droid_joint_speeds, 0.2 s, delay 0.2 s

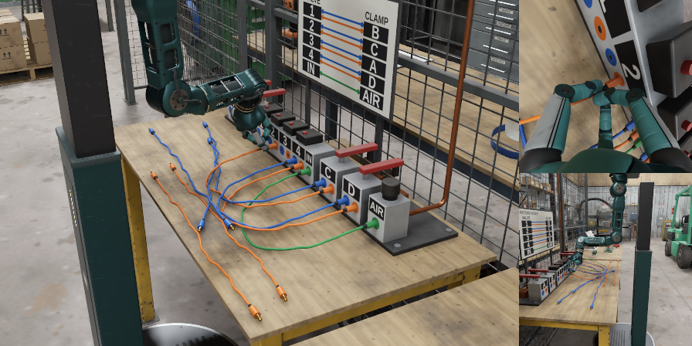R joints -16 -4 96 33 -82 56, 413 149 882, 48 8 -87, 56 -79 24, 10, tips 0 -14 152, -10 -6 133, -12 7 152. Torso joints 837. Base. Camera -299 -1374 1605, 37 82 -44, 91 -42 -2

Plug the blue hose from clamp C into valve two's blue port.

[-0.13, -0.04, 0.27, 0.04, -0.42, -0.29, 0.93, 0.000, 0.000, 0.000, 0.000, 0.000, 0.000, 0.000, 0.000, 0.000, 0.000, 0.000, 0.000, 0.00]
